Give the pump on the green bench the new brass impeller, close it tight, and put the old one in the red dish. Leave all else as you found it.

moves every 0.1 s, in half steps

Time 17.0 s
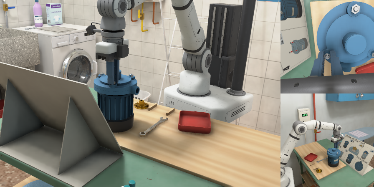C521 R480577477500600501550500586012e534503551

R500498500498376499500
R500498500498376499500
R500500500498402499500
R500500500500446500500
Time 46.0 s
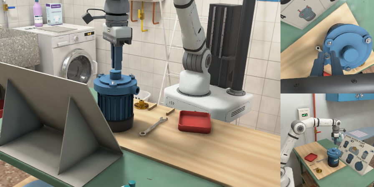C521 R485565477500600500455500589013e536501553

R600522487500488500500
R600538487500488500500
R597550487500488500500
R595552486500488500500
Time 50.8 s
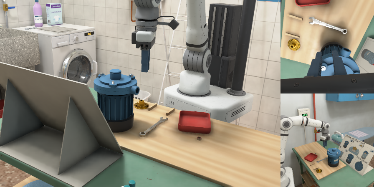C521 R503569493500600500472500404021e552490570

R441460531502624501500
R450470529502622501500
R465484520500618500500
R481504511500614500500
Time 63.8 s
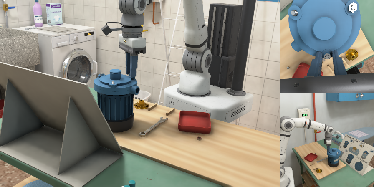C521 R493576498500600500455500590021e547491569

R500500500500572500500
R500498500500610500500
R500498500500624500500
R500500500500624500500
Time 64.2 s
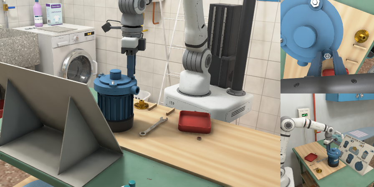C521 R493576498500600500528500596021e547491570

R500500500500624500500
R500500500502626501500
R502500501502626501500
R502500501500624500500
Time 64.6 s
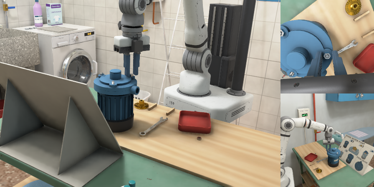C521 R494576498500600500591500541021e547491569

R500500500500624500500
R500498500500626500500
R500500500500626500500
R500500500500626500500
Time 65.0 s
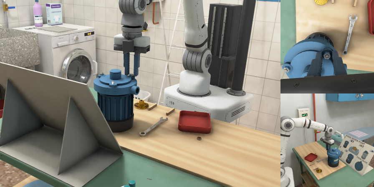C521 R493576498500600500590500456021e547491570

R500500500500624500500
R500500500500624500500
R500500500500624500500
R500498500500626500500
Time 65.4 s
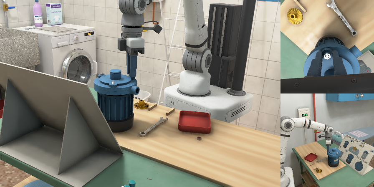C521 R493576498500600500525500403021e547491570

R500498500500626500500
R500500500500626500500
R500500500500624500500
R500500500500624500500
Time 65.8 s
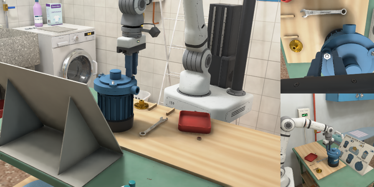C521 R493576498500600500442500419021e547491569

R500500500500626500500
R502500501500626500500
R500500500500626500500
R500500500500598500500
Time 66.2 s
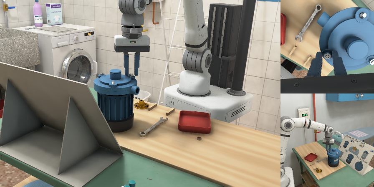C521 R493576498500600500400500492021e547491570

R500498500500552500500
hold
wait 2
R500500500500500500479
hold
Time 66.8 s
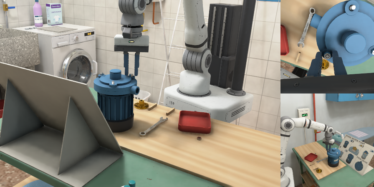C521 R493576498500600500400500505021e547491570

hold
hold
hold
hold
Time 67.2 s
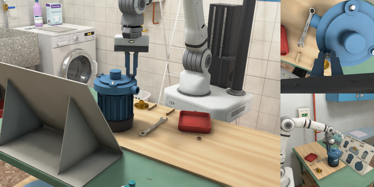C521 R493576498500600500400500505012e547491570

R500500500500492500500
R500500500500452500500
R500500500500406500500
R500500500500380500500
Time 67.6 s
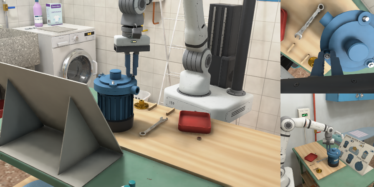C521 R493576498500600500403500474012e547491569

R500500500500376500500
R500500500500376500500
R500500500498376499500
R500500500498374499500
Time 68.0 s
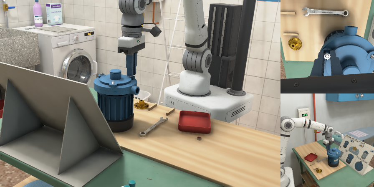C521 R493576498500600500467500405012e547491570

R500500500500374500500
R500500500500374500500
R500500500500376500500
R500500500500376500500
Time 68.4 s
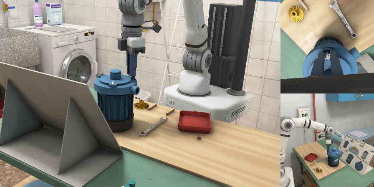C521 R493576498500600500551500414012e547491570

R500500500500374500500
R500500500500374500500
R500500500498374499500
R500500500498376499500
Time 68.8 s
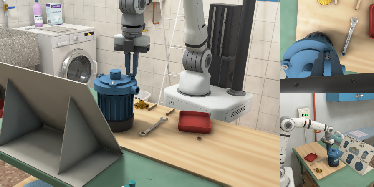C521 R493576498500600500599500485012e547491570

R501500498500376500500
R501500498500376500500
R501500498500374500500
R501500498498374499500
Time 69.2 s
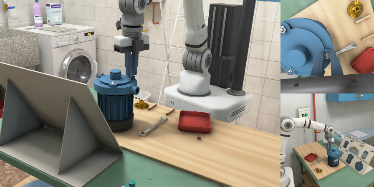C521 R493576498500600500575500566012e547491569

R501500498498374499500
R501500498500376500500
R501500498500376500500
R501500498500374500500
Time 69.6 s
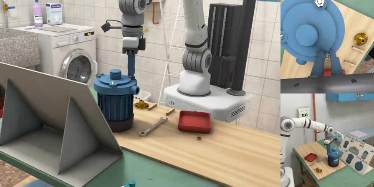C521 R493576498500600500498500600012e547491569

R503500499498382499500
R502500501498424499500
R502500501500468500500
hold
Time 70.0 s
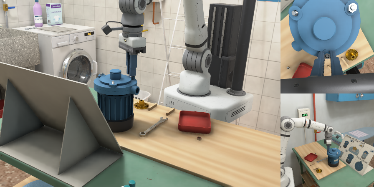C521 R493576498499600500454500589012e547491570

hold
R502500501500502500510
R502500501500502500509
hold
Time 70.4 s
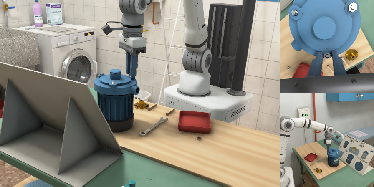C521 R494576498499600500455500589022e547491570

hold
R500500500500508500500
R500500500500548500500
R500500500500592500500
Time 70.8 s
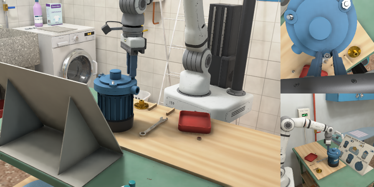C521 R494576498499600500474500597021e547491570

R500500500500620500500
R500500500500626500500
R500498500500626500500
R500498500500624500500
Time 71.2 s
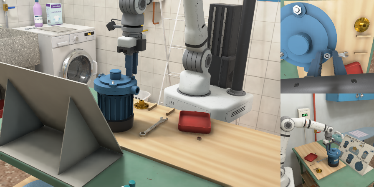C521 R493576498500600500557500582021e547491570

R500500500500624500500
R500500500500626500500
R500500500501626498500
R500500500501624498500
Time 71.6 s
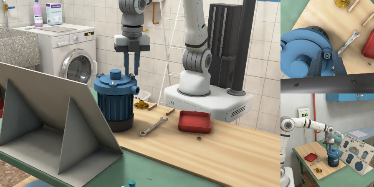C521 R493576498500600500600500509021e547491570

R500500500500624500500
R500500500500626500500
R502498501500626500500
R500500500500626500500
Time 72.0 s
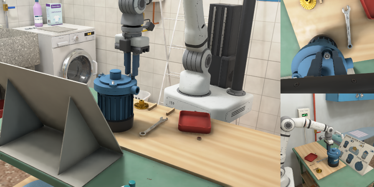C521 R493576498500600500571500429021e547491570

R500500500500624500500
R500500500500624500500
R500500500500624500500
R500500500500626500500
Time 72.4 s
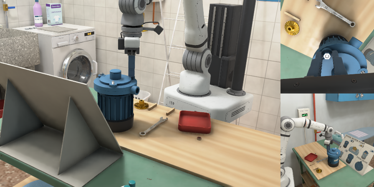C521 R493576498500600500492500400021e547491570

R500500500500626500500
R500498500500626500500
R500498500500624500500
R500500500500624500500
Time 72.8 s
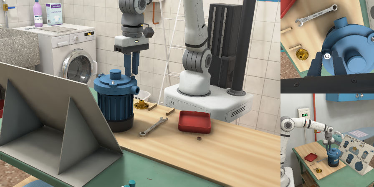C521 R493576498500600500418500442021e547491570

R500500500500624500500
R500500500500618500500
R500500500500578500500
hold
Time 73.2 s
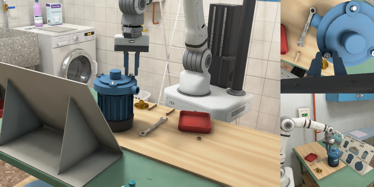C521 R493576498500600500400500505021e547491570

hold
R502498501500500500500
hold
hold
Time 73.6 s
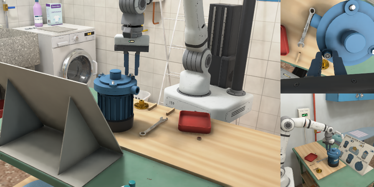C521 R494576498500600500400500506021e547491570

R500500500500500500479
hold
hold
hold
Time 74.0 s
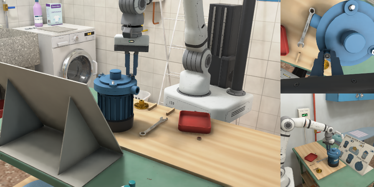C521 R493576498500600500400500506013e547491570

hold
hold
R500500500500474500500
R500500500500426500500
R500500500500390500500
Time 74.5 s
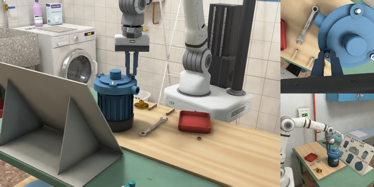C521 R493576498500600500401500484012e547491570

R500500500500378500500
R500500500500376500500
R500500500500374500500
R500500500500374500500
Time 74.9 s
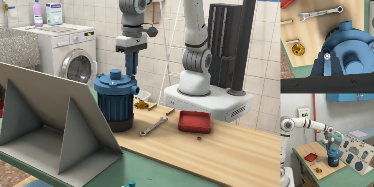C521 R493576498500600500448500415012e547491570

R500500500500376500500
R500500500500376500500
R500500500501374498500
R500500500501374498500
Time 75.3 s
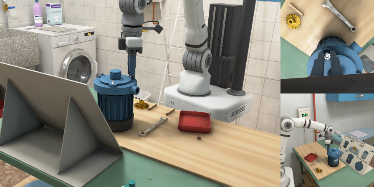C521 R493576498500600500532500405012e547491570

R500500500500374500500
R500500500498376499500
R500500500500376500500
R500500500500376500500
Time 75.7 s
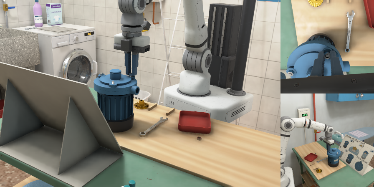C521 R493576498500600500593500463012e547491570

R500500500500374500500
R500500500498374499500
R500500500498374499500
R500500500500376500500
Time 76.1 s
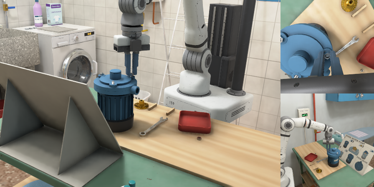C521 R493576498500600500588500548012e547491570

R500500500500376500500
R500500500500374500500
R500500500500374500500
R500500500500374500500
